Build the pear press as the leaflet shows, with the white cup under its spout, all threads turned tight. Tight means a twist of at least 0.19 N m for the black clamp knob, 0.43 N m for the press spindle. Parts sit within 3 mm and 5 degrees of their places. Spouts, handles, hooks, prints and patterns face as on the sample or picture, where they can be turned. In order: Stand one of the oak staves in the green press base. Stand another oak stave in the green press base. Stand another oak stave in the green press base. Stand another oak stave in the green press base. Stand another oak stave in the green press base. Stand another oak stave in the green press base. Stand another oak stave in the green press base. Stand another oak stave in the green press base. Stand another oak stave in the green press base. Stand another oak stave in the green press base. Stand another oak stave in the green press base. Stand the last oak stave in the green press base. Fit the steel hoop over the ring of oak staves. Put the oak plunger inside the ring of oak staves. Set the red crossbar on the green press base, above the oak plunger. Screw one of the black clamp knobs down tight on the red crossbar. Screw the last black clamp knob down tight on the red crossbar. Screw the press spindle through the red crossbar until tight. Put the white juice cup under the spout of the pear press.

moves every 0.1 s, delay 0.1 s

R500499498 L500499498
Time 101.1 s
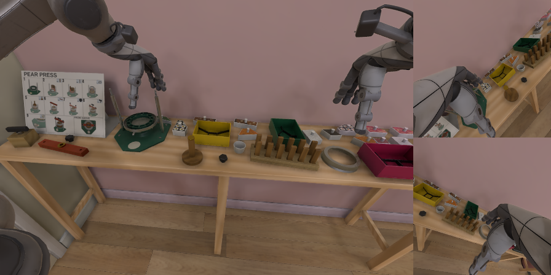C538 R573548332500600500534500594104t509490633i525612635m507613635r489613631e636522264 L461554365500600500466500406104t509510633i525388635m506387635r489387631e376537317 E520538

R501498498 L501497498
R501494499e500496501 L501494499e502496502
R501489499e500491501 L501489499e501491502
R500484498e500485501 L500483498e501485502
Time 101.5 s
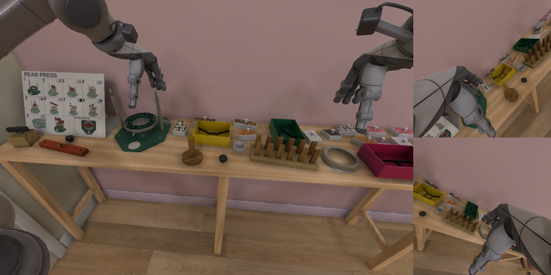C538 R574548332500600500534500594104t509490633i525612635m507613635r489613631e636521264 L461554365500600500466500406104t509510633i525388635m506387635r489387631e376537317 E520538

R500480498e500481501 L500479498e501482502
R500475498e500478501 L500474498e502479503
R501471498e499476501 L501471498e503477504
R501471498e499476501 L501471498e503477504
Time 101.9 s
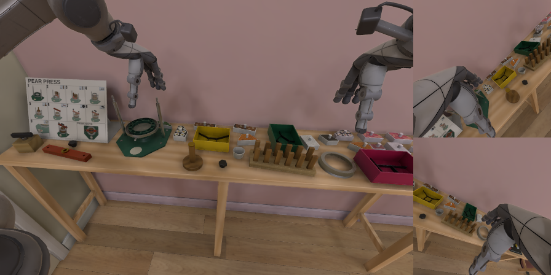C538 R574547332500600500534500594104t509490633i525612635m507613635r489613631e636521264 L461553365500600500466500406104t509510633i525388635m506387635r489387631e377537317 E520538

R501475499e499478501 L501475499e502478503
R500479499e500480501 L500479499e501480502
R500479499e500480501 L500479499e501480502
R500477498e500479501 L500477498e501479502
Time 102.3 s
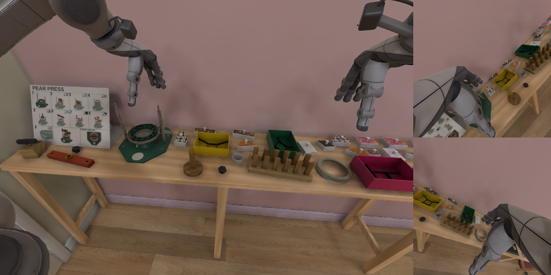C538 R574547332500600500534500594104t509490633i525612635m507613635r489613631e636521264 L461553365500600500466500406104t509510633i525388635m506387635r489387631e377537317 E520538

R500476498e500479501 L501476498e502478502
R500478498e500480501 L501477498e502480502
R501479498e500481501 L500478498e502481503
R501478498e500480501 L500478499e502481503
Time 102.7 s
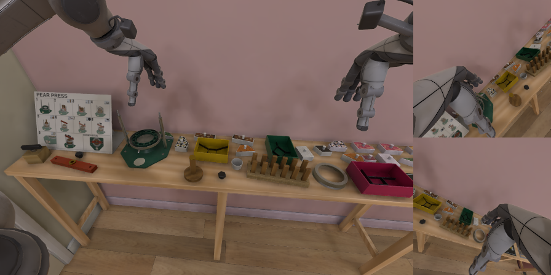C538 R573546332500600500534500594104t509490633i525612635m507613635r489613631e636522264 L461552365500600500466500406104t509510633i525388635m506387635r489387631e377537317 E520538

R501478499e500479501 L500478499e501480502
R500478499e500479501 L501478498e502479502
R500479498e500480501 L501478498e501480502
R500478498e500480501 L501478498e502480502
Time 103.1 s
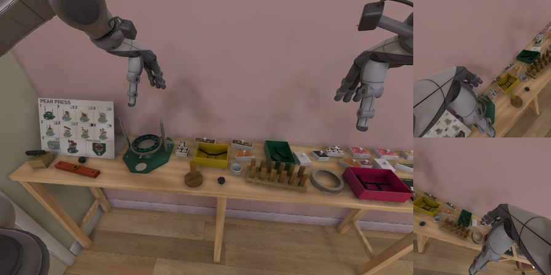C538 R573546332500600500534500594104t509490633i525612635m507613635r489613631e636522264 L461552365500600500466500406104t509510633i525388635m506387635r489387631e377538317 E520538

R501478498e500481501 L500478498e502481502
R501478498e500481501 L500478498e502481502
R501480498e500482501 L500480498e502482502
R501481498e500482501 L501481498e501482502
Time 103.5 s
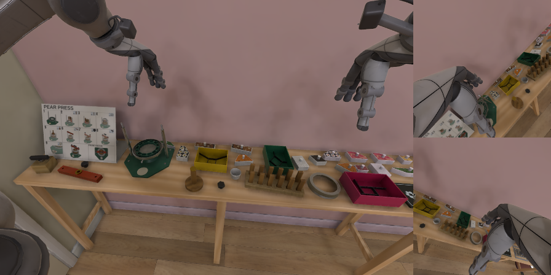C538 R573546332500600500534500594104t509490633i525612635m507613635r489613631e636522264 L461552365500600500466500406104t509510633i525388635m506387635r489387631e377538317 E520538

R500480498e500481501 L501479498e502481503
R500479498e500480501 L501478499e502481503
R500480498e500481502 L500480499e501481502
R501483498e501483501 L500484498e500481501
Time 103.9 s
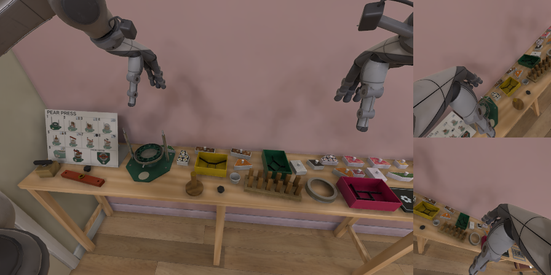C538 R573547332500600500534500594104t509490633i525612635m507613635r489613631e636521264 L461553365500600500466500406104t509510633i525388635m506387635r489387631e376537317 E520538

R501489499e501488501 L500488498e500486501
R501495499 L501493498
hold
hold
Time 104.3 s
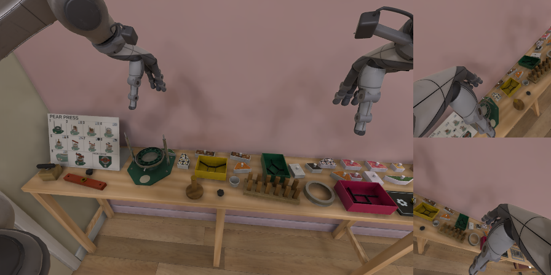C538 R573549332500600500534500594104t509490633i525612635m507613635r489613631e636522264 L461554365500600500466500406104t509510633i525388635m506387635r489387631e376537317 E520538

hold
hold
R500498497
R500499497500500501500
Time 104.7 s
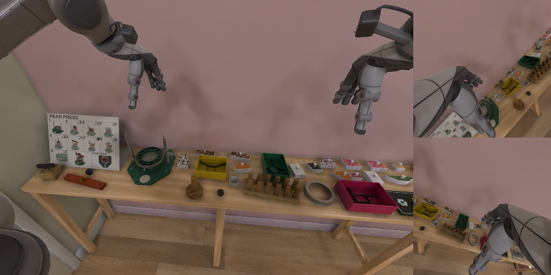C538 R573548332500600500534500594104t509490633i525612635m507613635r489613631e636522264 L461554365500600500466500406104t509510633i525388635m506387635r489387631e376537316 E520538

R497502498500501504500
R493507499500502508500e503507500
R488511500500503513500e504507498
R483514499499504518500e506510496
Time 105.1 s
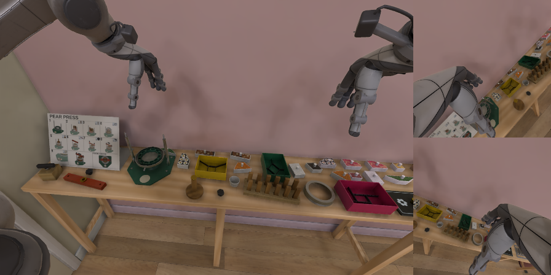C538 R570551332490599500536504593104t509490633i525612635m507613635r489613631e637523264 L461554365500600500466500406104t509510633i525388635m506387635r489387631e376537316 E520538

R478516498498506524500e508514495
R474518496497509530500e509518494
R470516495495512535500e510519492
R468513495492515540500e511522490
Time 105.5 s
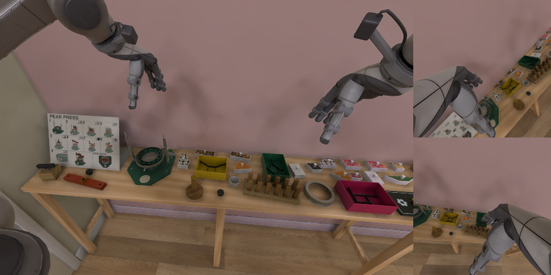C538 R558558332453588499541523588104t509490633i525612635m507613635r489613631e641529261 L461554365500600500466500406104t509510633i525388635m506387635r489387631e376537316 E520538

R468508495488519545500e511524489
R470504496484523550500e512525486
R476497499479527554500e513526483
R485492504475530557500e512528482
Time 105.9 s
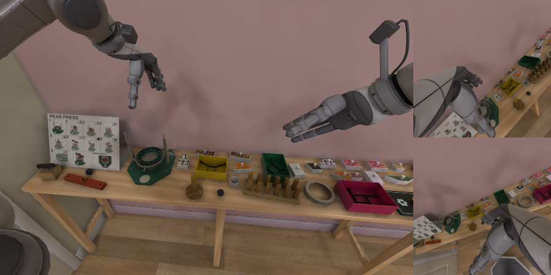C538 R543558331409540507535567565104t509490633i525612635m507613635r489613631e645538255 L461554365500600500466500406104t509510633i525388635m506387635r489387631e376537316 E520538

R496489510470534559500e512528480
R510490517465536562500e511527478
R526494524462538564500
R543503529459541566500
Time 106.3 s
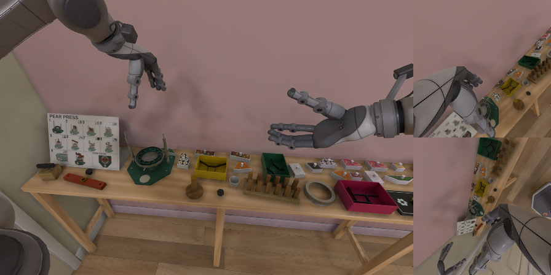C538 R544551338413481544491597524104t509490633i525612635m507613635r489613631e649545249 L461554365500600500466500406104t509510633i525388635m506387635r489387631e376537317 E520538

R558516529458542566500
R571531526459544567500
R581548519460546567500
R588564508463548565500e505522471
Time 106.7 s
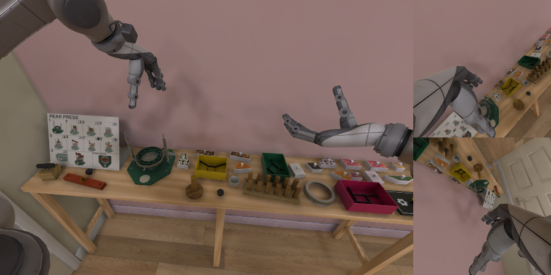C538 R576562354496479598412547506104t509490633i525612635m507613635r489613631e653556235 L461554365500600500466500406104t509510633i525388635m506387635r489387631e376537317 E520538

R589576495467550562500e504518472
R587584480471552559500e503516472
R582588464475554554500e502512474
R575588450478555547500e502508474
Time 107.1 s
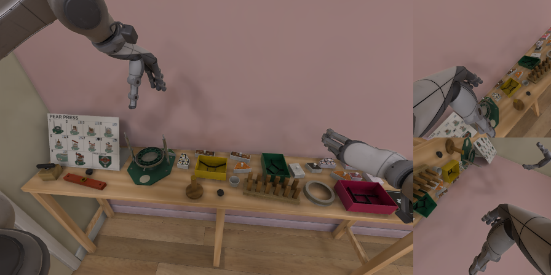C538 R614598347553542573424486563104t509490633i525612635m507613635r489613631e654563223 L461554365500600500466500406104t509510633i525388635m506387635r489387631e376537317 E520538

R566583438482554539500e500509477
R558577429485554532500e500507478
R548568424487551525500e499507481
R540558423489548518500e499505484
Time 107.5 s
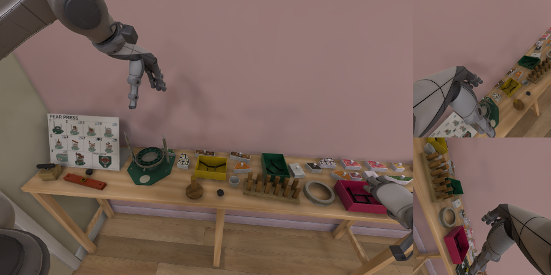C538 R636628322557579523487481597104t509490633i525612635m506613635r489613631e655565215 L461554365500600500466500406104t509510633i525388635m506387635r489387631e376537317 E520538

R531547426490543512500e499504487
R524536432492538507500e499503490
R518527439493532504500e499502491 L499500499
R513519449494525501500e499503493
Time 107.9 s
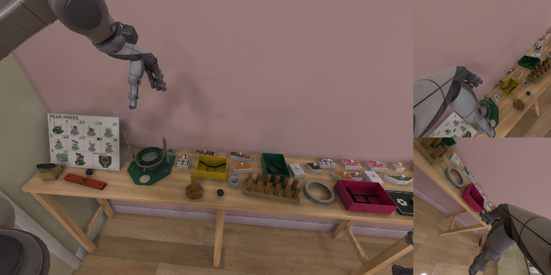C538 R648648289543588480549496587104t509490633i525612635m506613635r489613631e654566207 L461554365500600500466500406104t509510633i525388635m506387635r489387631e376537317 E520538

R509514459495519500500e499503495
R506508472497513499500e500501497
R503504484498507499500
hold
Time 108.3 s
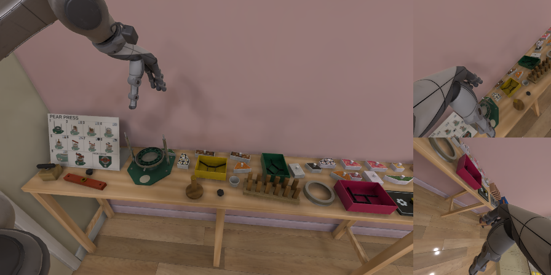C538 R651652277538587469565499576104t509490633i525612635m506613635r489613631e654565205 L461554365500600500466500406104t509510633i525388635m506387635r489387631e376537317 E520538

R499499498499501500500
hold
hold
hold
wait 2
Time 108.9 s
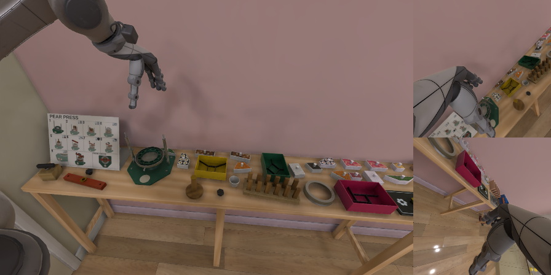C538 R651652276538587467566500575104t509490633i525612635m506613635r489613631e654566205 L461554365500600500466500406104t509510633i525388635m506387635r489387631e376537317 E520538

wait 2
L501500497499500499500
R499499498 L504501494497499497500
L507503490494497493500e499502500
L511505485490495490500e499500499
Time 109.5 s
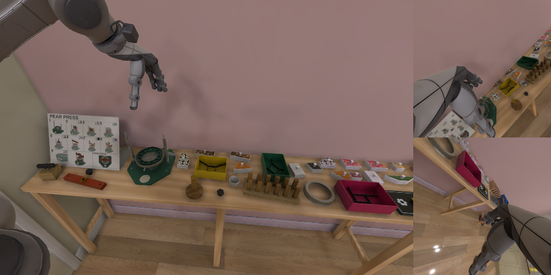C538 R651652276538587467566500575104t509490633i525612635m506613635r489613631e654565205 L463555363505600496468497405104t509510633i525388635m506387635r489387631e376538317 E520538

R500499499 L514506480486494487500e499501499
L518505476483492485500e499503500
L520503473478489482500e498504499
L522500469473486481500e498503499
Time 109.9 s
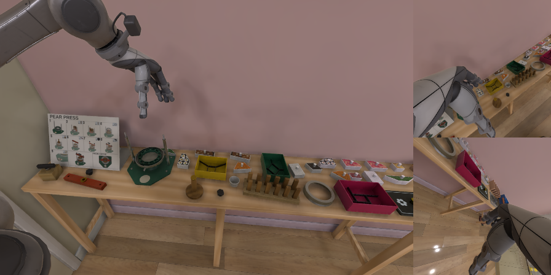C538 R651652276538587467566500575104t509490633i525612635m506613635r489613631e654566205 L470557355523595478475484405104t509510633i525388635m506387635r489387631e375538316 E520538

L523497467469483480500e497504498
L524492467464480479500e497503497
L524487468459477479500e497504497
L523481472453475480500e497504497
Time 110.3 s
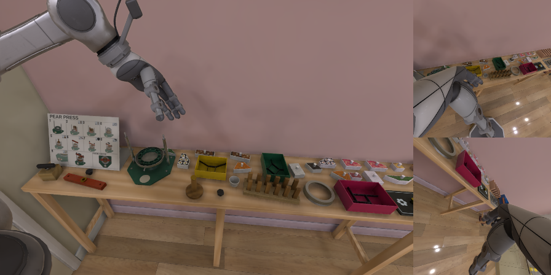C538 R651652276538587467566500575104t509490633i525612635m506613635r489613631e654566205 L481554341556567451489447416104t509510633i525388635m506387635r489387631e374539315 E520538

L520476478447472483500e496505497
L517472486442470485500e496505496
L514470495437469488500e496505496
L511470505432469490500e497504496
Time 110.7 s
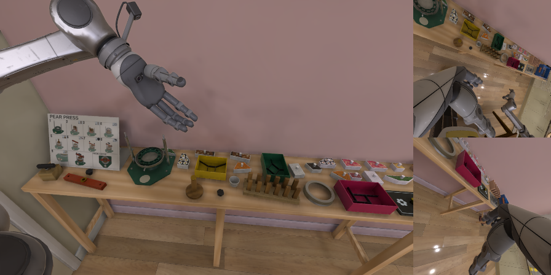C538 R651652276538587467566500575104t509490633i525612635m506613635r489613631e654566205 L492540333589503455495402483104t509510633i525388635m506387635r489387631e372540313 E520538

R499499499 L510468519431470490500e497504497
L511465538436472484500e499505500
L509465559443471479500e501507503
L504476576448469479500e502508505
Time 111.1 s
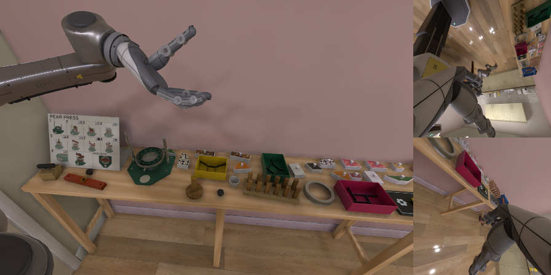C538 R651652276538587467566500575104t509490633i525612635m506613635r489613631e654566205 L496527346595468501473420554104t509510633i525388635m506387635r489387631e371541312 E520538

L495495586449467482500e503508505
L487518589448466487500e502506504
L479541585447467491500e502507504
L474561576447468495500e502506504
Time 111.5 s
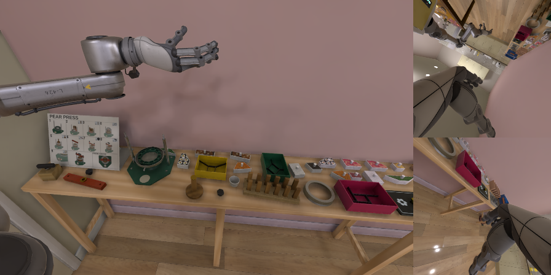C538 R651652276538587467566500575104t509490633i525612635m506613635r489613631e654566205 L492530388569480570427487567104t509510633i525388635m506387635r489387631e372543314 E520538

L471578562447470498500e502507504
L470589545448472502500e503507505
L469596526449475504500e502508504
L467597511451477505500e501507503
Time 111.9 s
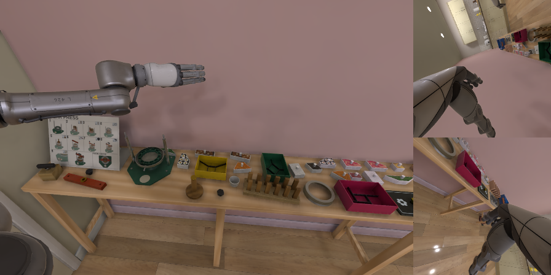C538 R651652276538587467566500575104t509490633i525612635m506613635r489613631e654565205 L481562408541532586409521535104t509510633i525388635m506387635r489387631e373545315 E520538

L465596496452479506500
L462589488454479506500
L462579481458480506500
L466567475462482506500
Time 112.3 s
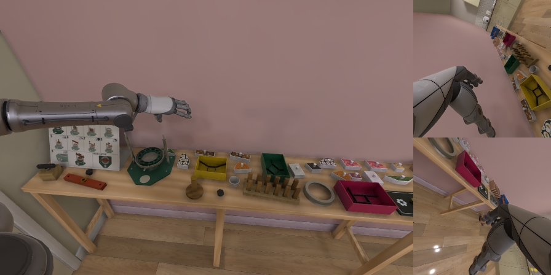C538 R651652276538587467566500575104t509490633i525612635m506613635r489613631e654566205 L465603406515582555403524491104t509510633i525388635m506387635r489387631e373547316 E520538

L471555472467485505500
L476543472472487504500
L481533474477490503500e502499502
L486523479482492503500
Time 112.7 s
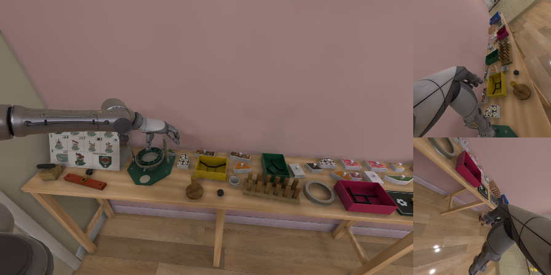C538 R651652276538587467566500575104t509490633i525612635m506613635r489613631e654566205 L453627392502599512408506462104t509510633i525388635m506387635r489387631e373548316 E520538

L491514485488495502500
L495507491493497501500
hold
hold
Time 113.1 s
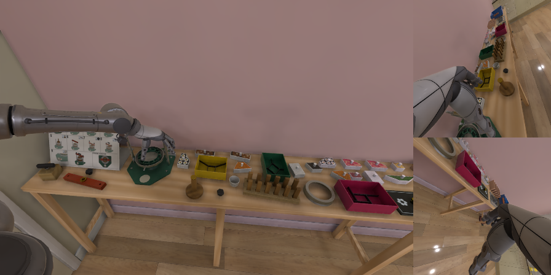C538 R651652276538587467566500575104t509490633i525612635m506613635r489613631e654565204 L450631387500600500410500457104t509510633i525388635m506387635r489387631e373548316 E520538

hold
hold
L500499498
L500498498
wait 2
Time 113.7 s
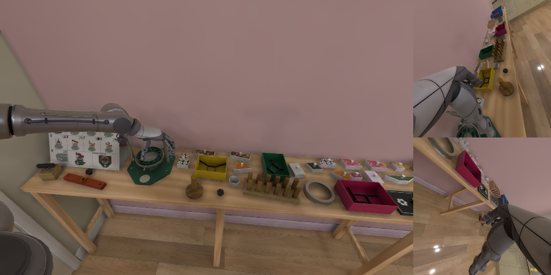C538 R651652276538587467566500575104t509490633i525612635m506613635r489613631e654565205 L450630387500600500410500457104t509510633i525388635m506387635r489387631e373547316 E520538

hold
B501501501
B505506508
B512515519
B520525533
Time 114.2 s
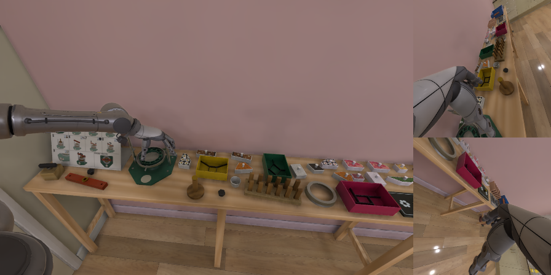C538 R651652277537587468566500576104t509490633i525612635m506613635r489613631e653565207 L450629388499600500410500457104t509510633i525388635m506387635r489387631e372548318 E520538

B527535545
B533543557
B537550564
B539553569
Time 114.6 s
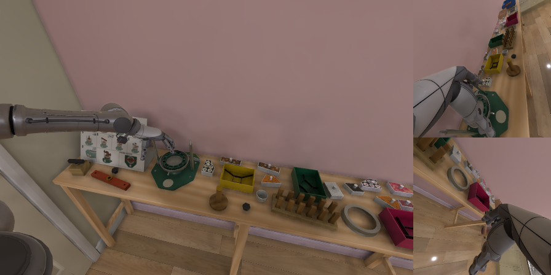C538 R650652276538587467566500576104t509490633i525612635m506613635r489613631e653566205 L449631388500600499410500457104t509510633i525388635m506387635r489387631e373548316 E520538

B540555571
B540554570
B538552566
B534546559
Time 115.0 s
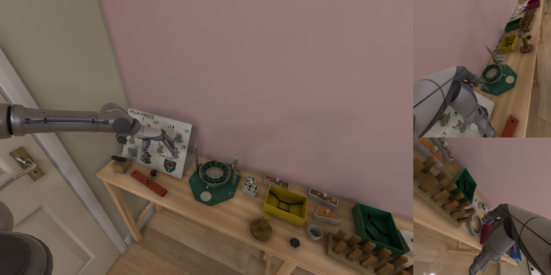C538 R651652275538586467566500575104t509490633i525612635m506613635r489613631e654565204 L450630387500600500410500457104t509510633i525388635m506387635r489387631e373547315 E520538

B529539551
B523529539
B515519526
B507509512
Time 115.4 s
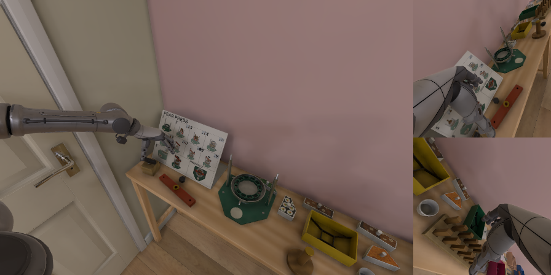C538 R652651275538586467566500575104t509490633i525612635m507613635r489613631e656565202 L451631386501600499410500457104t509510633i525388635m506387635r489387631e375547313 E520538

hold
hold
hold
hold
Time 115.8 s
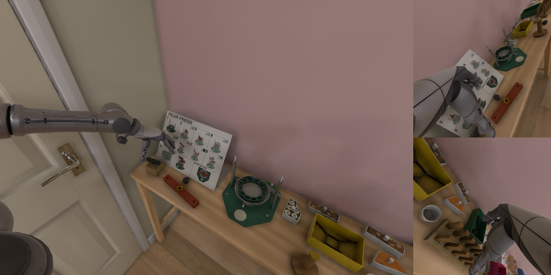C538 R651652276538587467566500575104t509490633i525612635m506613635r489613631e653565205 L450630387500600500410500457104t509510633i525388635m506387635r489387631e373547317 E520538

hold
hold
hold
hold
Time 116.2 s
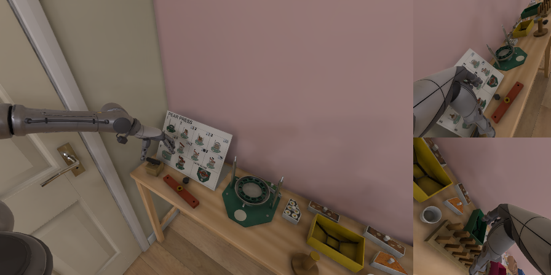C538 R651652276538586467566500575104t509490633i525612635m506613635r489613631e654565204 L450631387500600500410500457104t509510633i525388635m506387635r489387631e374547315 E520538

hold
hold
E493502
E471509
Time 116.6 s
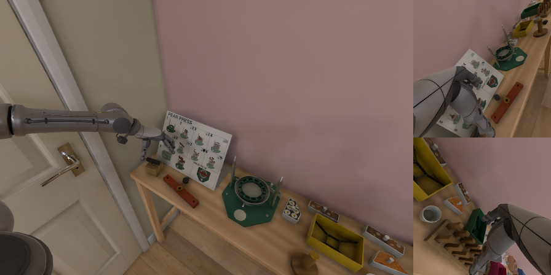C538 R651652276538587467566500576104t509490633i525612635m506613635r489613631e654565205 L450630387500600500410500457104t509510633i525388635m506387635r489387631e373547316 E520538

E439518
E407528
E389533
E392533
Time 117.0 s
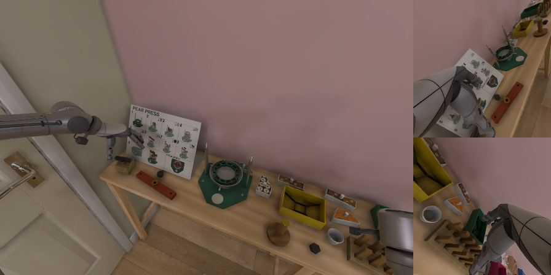C542 R635650312545587477545500589104t509490633i525612635m506613635r489613631e655564243 L413629371500600500423500436104t509510633i525388635m506387635r489387631e356546283 E506542

E415526
E448516
hold
hold
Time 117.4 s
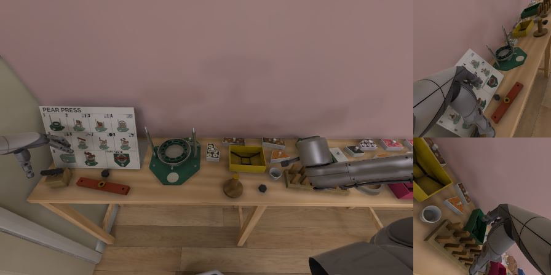C548 R599648353550587494513500599104t509490633i525612635m506613635r489613631e641561295 L370627334500600500449500414104t509510633i525388635m506387635r489387631e346544232 E486548

hold
hold
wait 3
Ri498500500m499486500r500495501
Ri495500500m498458489r499471498
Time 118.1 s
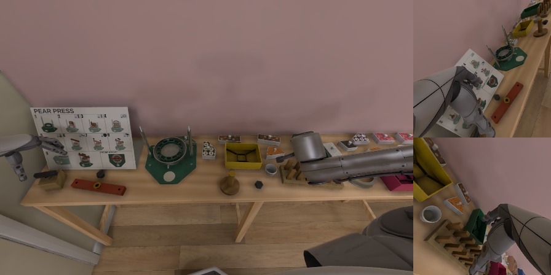C548 R597648355550587495511500599104t509490633i524612635m506609635r489612632e640561298 L368626331500600500451500413104t509510633i525388635m506387635r489387631e346543229 E485548

Ri493500500m500441463r499437474
Ri494500499m501454449r500440447
Rm502479460r506467450
Rr502495471
